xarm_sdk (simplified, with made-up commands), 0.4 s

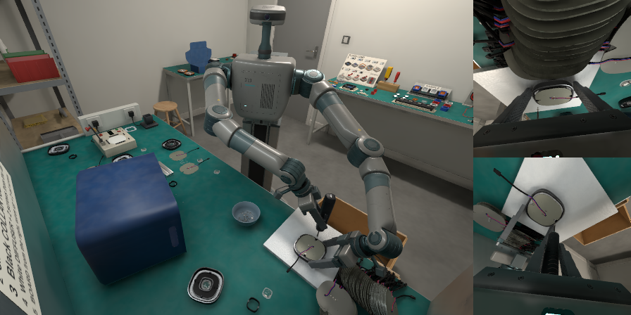R 612 345 147, -4 57 -82, -100 -7 0, 33. L 669 358 33, -27 -51 -82, 88 -47 1, 109. Base. Camera 1245 160 825, -80 -19 -57, -24 97 2
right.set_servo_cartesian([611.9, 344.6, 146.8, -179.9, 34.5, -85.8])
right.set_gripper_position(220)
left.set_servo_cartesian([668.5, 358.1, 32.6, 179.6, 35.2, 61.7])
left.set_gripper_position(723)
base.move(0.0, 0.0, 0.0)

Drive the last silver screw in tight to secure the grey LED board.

right.set_servo_cartesian([615.3, 343.4, 133.9, -179.9, 34.6, -85.8])
right.set_gripper_position(160)
left.set_servo_cartesian([668.2, 358.1, 32.2, 179.8, 35.0, 61.9])
left.set_gripper_position(658)
